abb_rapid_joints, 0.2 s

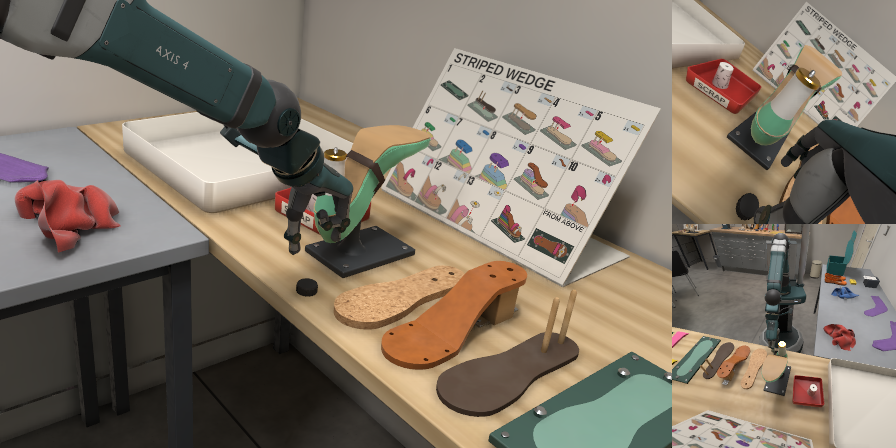R joints 11 29 92 22 9, 689 -102 883, 3 9 -100, 95 -32 0, 37, tips 15 11 124, 15 82 125, 6 44 74. Torso joints 474. Camera -38 -565 1326, 77 46 -44, 54 -84 8
MoveAbsJ [11.0,28.8,91.8,22.1,9.2], vmax, fine, tool0;
g_MoveTo 36.7;
Set_thumb [15.2,11.3,124.3];
Set_index [14.9,82.1,125.3];
Set_middle [6.2,43.8,74.2];
Set_torso [474.4];

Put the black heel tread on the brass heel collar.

MoveAbsJ [10.5,29.9,93.8,19.4,2.6], vmax, fine, tool0;
g_MoveTo 36.1;
Set_thumb [15.2,11.4,124.3];
Set_index [14.8,82.3,125.5];
Set_middle [6.3,43.4,73.8];
